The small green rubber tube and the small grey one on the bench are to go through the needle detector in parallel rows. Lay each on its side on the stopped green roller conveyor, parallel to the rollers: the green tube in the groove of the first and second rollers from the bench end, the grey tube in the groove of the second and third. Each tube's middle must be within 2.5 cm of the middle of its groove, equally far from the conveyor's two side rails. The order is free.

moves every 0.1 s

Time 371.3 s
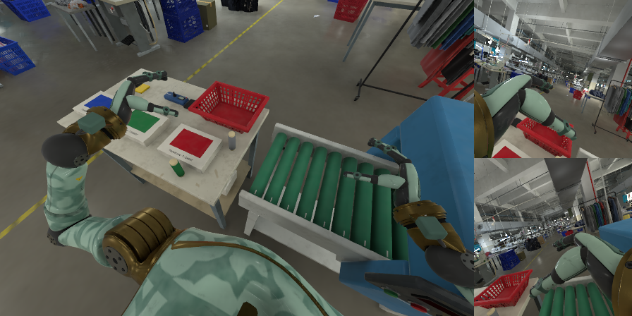C557 R571580297440529574568471567081t513490603i518589604m503590605e600572198 L463560327585529544533535412080t513510603i518411604m503411605e410601265

R500500498 L500500499t500499500i500501500m500501500
L503501504498499502500t500491501i500509501m500509500
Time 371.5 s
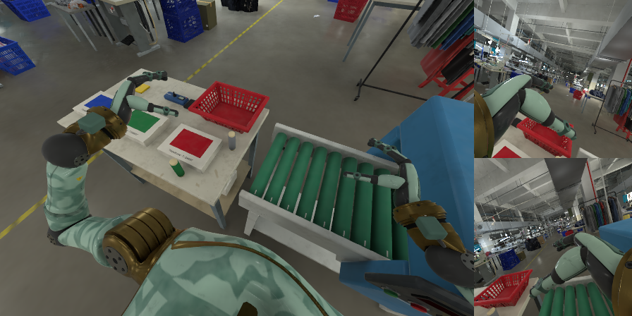C557 R571580297440529574568471567081t513490603i518589604m503590605e600572198 L464560328585529544533534412080t513509604i518412605m503411605e410601265

L509502512495499504500t500489501i500513501m500512500
L513509521492498507500t500487501i500512501m500512500
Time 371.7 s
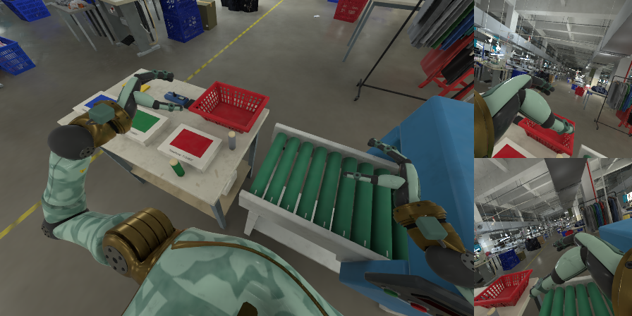C557 R571580297440529574568471567081t513490603i518589604m503590605e600572198 L466561331583535543532531411068t513502604i518421605m503420605e409597268

L516519529490496509500t500495500i500505500m500505500
L516529529489496509500t500495500i500503500m500505500
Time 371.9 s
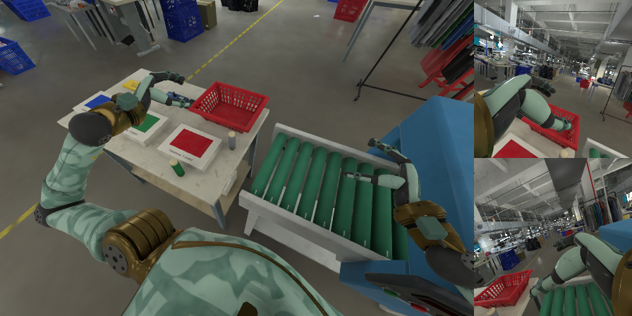C557 R571580297440529574568471567081t513490603i518589604m503590605e600572198 L469565337580542542533528410061t513498605i518425606m503423605e408592273

L513536524489496509500t500493500i500504500m500503500
L510540519490495508500t500498500i500501500
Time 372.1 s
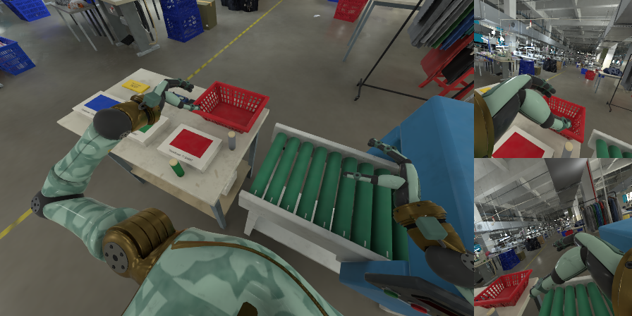C557 R571580297440530574568471567081t513490603i518589604m503590605e599572197 L472575343575553540534521408055t513494605i518427606m503425605e408588275

L508542515491495507500t500492500i500504500m500502500
R500499498 L506544513491496506500t500502500i500499500m500501500
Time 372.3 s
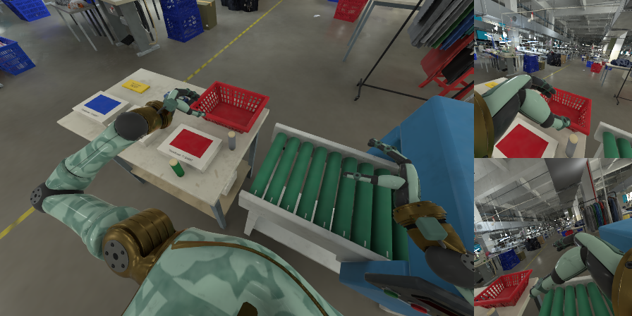C557 R571580297440529574568471567081t513490603i518589604m503590605e599572197 L474585347571559538536516408052t513492605i518428606m504426605e409586278

L505545511492496504500
L504546510494496503500
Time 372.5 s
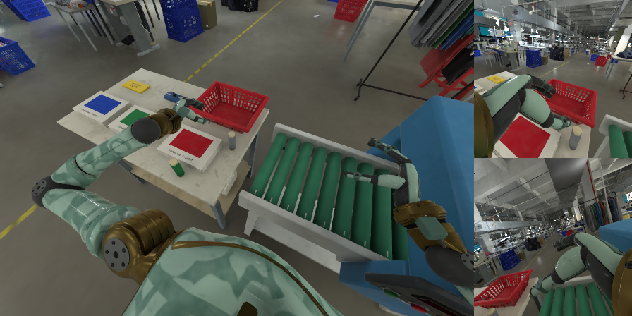C557 R571580297440529574568471567081t513490603i518589604m503590605e599572198 L475596350568563537539512409055t513494605i518427606m504427605e410584279

L504546509494496502500
L504546508495497501500
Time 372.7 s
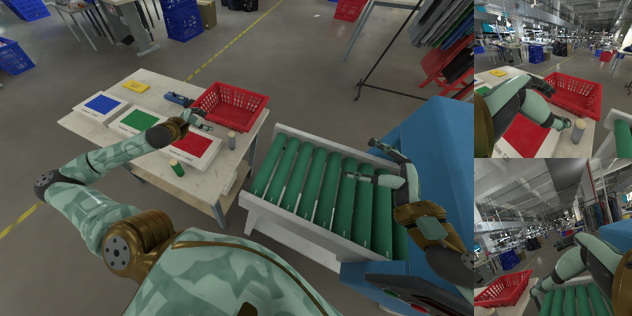C557 R571580297440529574568471567081t513490603i518589604m503590605e599572197 L476606352567565536541508409056t513495605i518426606m504427605e411583282

L505546507496497499500
L505542505496497498500
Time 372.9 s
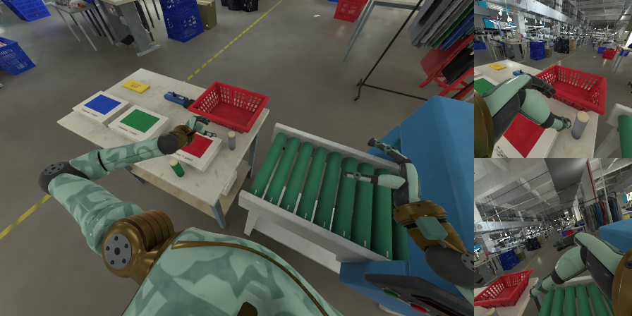C557 R571580297440530574568471567081t513490603i518589604m503590605e599572197 L477617354567566535543505410056t513495605i518426606m504427605e412581285

L505535504497497498500
L506526504498497498500
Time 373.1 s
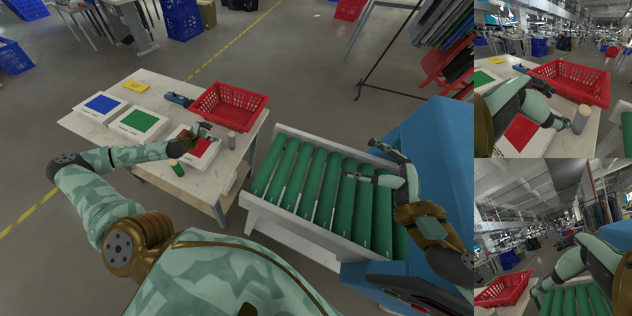C557 R571580297440530574568471567081t513490603i518589604m503590605e599572197 L478624355567565535545503411056t513495605i518426606m504427605e415579289

L506518503498498498500
L504510501499499498500
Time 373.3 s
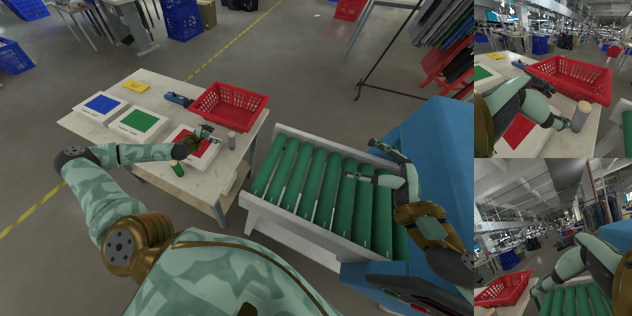C557 R571580297440529574568471567081t513490603i518589604m503590605e599572197 L480627355568565535546501411056t513495605i518426606m504427605e417578292

L502504499
L500500499
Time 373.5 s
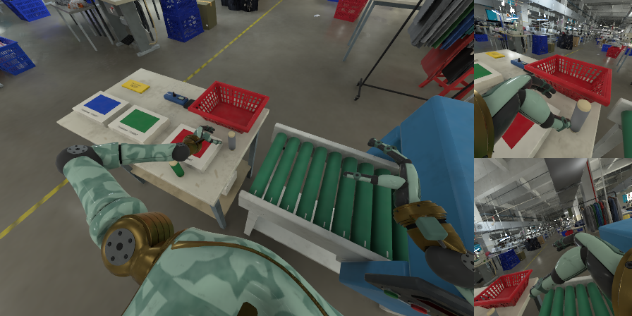C557 R571580297440529574568471567081t513490603i518589604m503590605e599572197 L480628355568564535546500411056t513495605i518426606m504427605e418578293

hold
hold
hold
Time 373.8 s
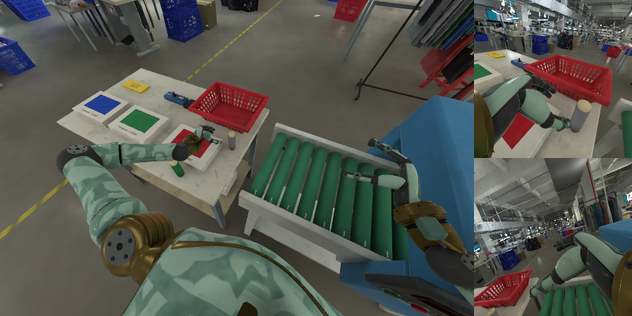C557 R571580297440529574568471567081t513490603i518589604m503590605e599572197 L480628356568564535546500411056t513495605i518426606m504427605e418578293

hold
L499499498
hold
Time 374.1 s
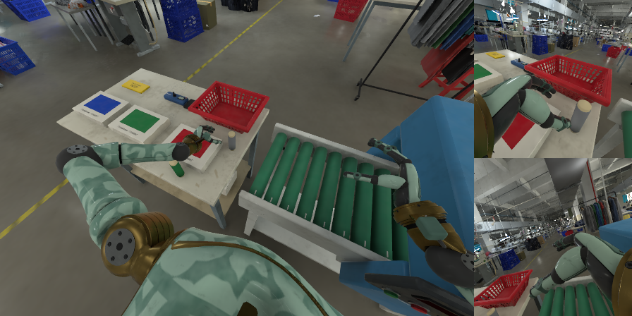C557 R571580297440529574568471567081t513490603i518589604m503590605e599572197 L480628356568564535546500411056t513495605i518426606m504427605e418578293

hold
L500499499
hold
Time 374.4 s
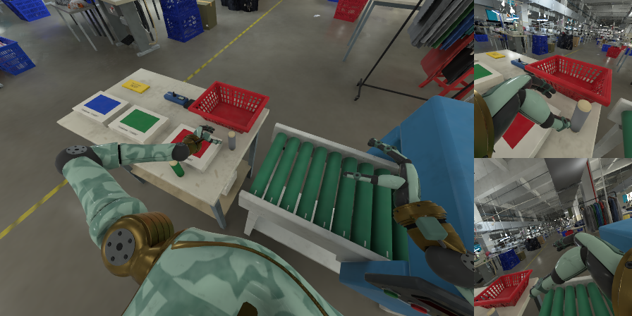C557 R571580297440529574568471567081t513490603i518589604m503590605e599572197 L480628355568564535546500411056t513495605i518426606m504427605e418578293

L502501500
L509509504
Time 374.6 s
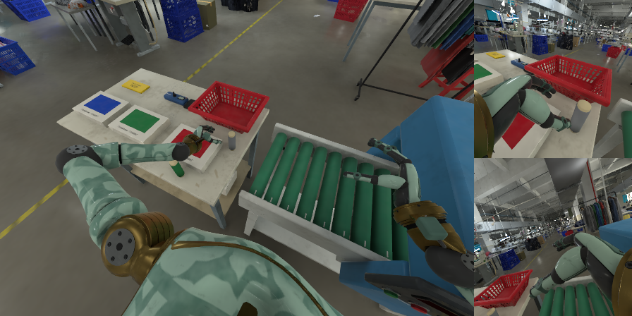C557 R571580297440529574568471567081t513490603i518589604m503590605e599572197 L480628356568564535546500411056t513495605i518426606m504427605e418578294

L517516508
L523522511499499500500
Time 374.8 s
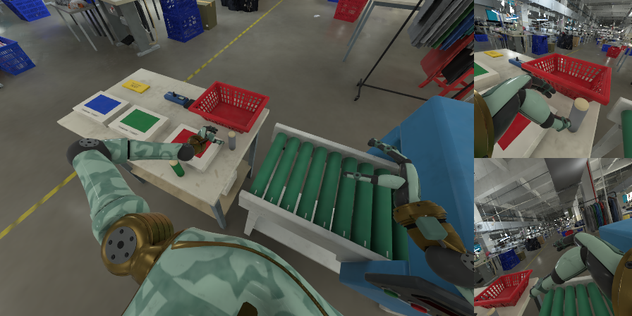C557 R571580297440529574568471567081t513490603i518589604m503590605e599572198 L484631358568564535546500411056t513495605i518426606m504427605e423577299

L525524511
L522520509
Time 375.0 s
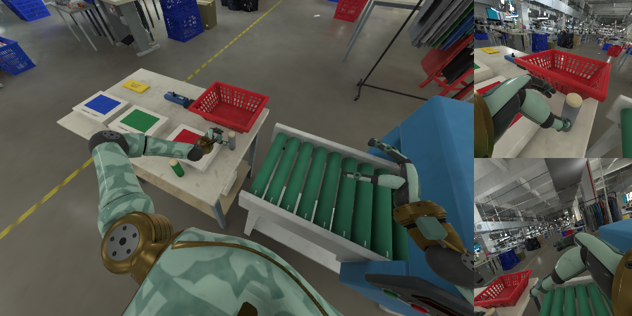C557 R571580297440530574568471567081t513490603i518589604m503590605e599572197 L489637361568565535547499412056t513495605i518426606m504427605e431578304

L516515506
L510509503
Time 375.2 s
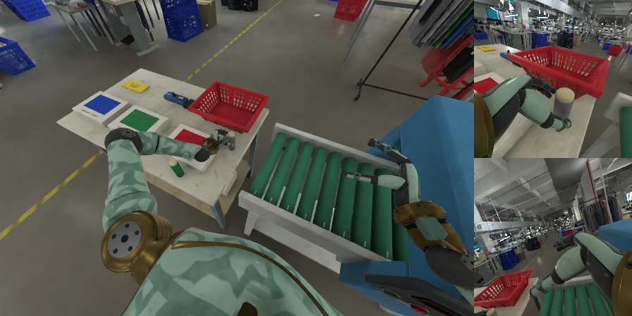C557 R571580297440529574568471567081t513490603i518589604m503590605e599572197 L493641362568565535547499412056t513495605i518426606m504427605e435580307

L505505502
L502502500
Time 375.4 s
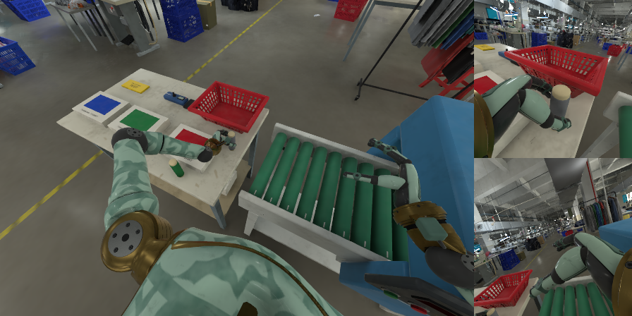C557 R571580297440529574568471567081t513490603i518589604m503590605e599572197 L494642363568565535547499412056t513495605i518426606m504427605e437581308

hold
hold
